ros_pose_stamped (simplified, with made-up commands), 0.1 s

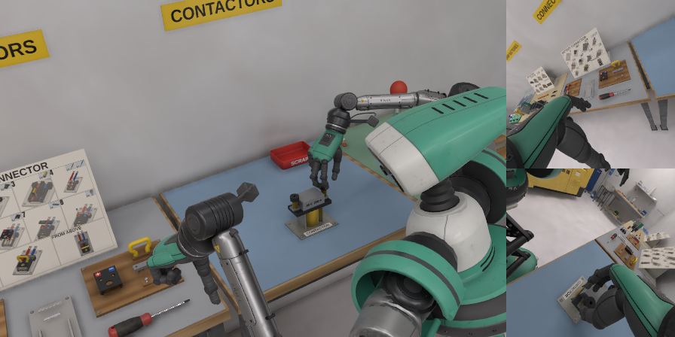R 460 -182 139, -2 -1 -100, 15 99 -2, 34, tips 15 24 124, 24 71 126, 2 76 127, -10 40 66, -21 39 59. L 391 444 300, 0 0 -100, -100 0 0, 96, tips 15 12 123, 23 -106 124, 6 -106 125, -10 -40 66, -21 -39 60. Base. Camera -110 856 896, 54 -67 -51, -81 -58 -9
right_pose: {position: {x: 0.4596, y: -0.1819, z: 0.1392}, orientation: {x: -0.077, y: -0.997, z: 0.007, w: 0.010}}
right_gripper: {position: 0.0345}
right_thumb: {thumb_x: 0.0150, thumb_y: 0.0237, thumb_z: 0.1241}
right_index: {index_x: 0.0239, index_y: 0.0705, index_z: 0.1256}
right_middle: {middle_x: 0.0023, middle_y: 0.0759, middle_z: 0.1269}
right_ring: {ring_x: -0.0098, ring_y: 0.0404, ring_z: 0.0659}
right_little: {little_x: -0.0210, little_y: 0.0391, little_z: 0.0593}
left_pose: {position: {x: 0.3912, y: 0.4444, z: 0.3002}, orientation: {x: 0.707, y: -0.707, z: 0.000, w: 0.001}}
left_gripper: {position: 0.0960}
left_thumb: {thumb_x: 0.0151, thumb_y: 0.0123, thumb_z: 0.1230}
left_index: {index_x: 0.0233, index_y: -0.1055, index_z: 0.1243}
left_middle: {middle_x: 0.0059, middle_y: -0.1062, middle_z: 0.1253}
left_ring: {ring_x: -0.0096, ring_y: -0.0401, ring_z: 0.0659}
left_little: {little_x: -0.0214, little_y: -0.0385, little_z: 0.0598}
base: {forward: 0.0000, left: 0.0000, turn_left: 0.000}

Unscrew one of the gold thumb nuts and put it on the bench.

right_pose: {position: {x: 0.4805, y: -0.1828, z: 0.1489}, orientation: {x: -0.038, y: -0.999, z: 0.004, w: -0.008}}
right_gripper: {position: 0.0324}
right_thumb: {thumb_x: 0.0151, thumb_y: 0.0235, thumb_z: 0.1241}
right_index: {index_x: 0.0235, index_y: 0.0697, index_z: 0.1260}
right_middle: {middle_x: 0.0063, middle_y: 0.0709, middle_z: 0.1249}
right_ring: {ring_x: -0.0099, ring_y: 0.0401, ring_z: 0.0655}
right_little: {little_x: -0.0216, little_y: 0.0391, little_z: 0.0597}
left_pose: {position: {x: 0.3906, y: 0.4445, z: 0.3003}, orientation: {x: 0.707, y: -0.707, z: 0.000, w: 0.000}}
left_thumb: {thumb_x: 0.0151, thumb_y: 0.0120, thumb_z: 0.1231}
left_index: {index_x: 0.0231, index_y: -0.1057, index_z: 0.1242}
left_ring: {ring_x: -0.0095, ring_y: -0.0403, ring_z: 0.0665}
left_little: {little_x: -0.0206, little_y: -0.0388, little_z: 0.0595}
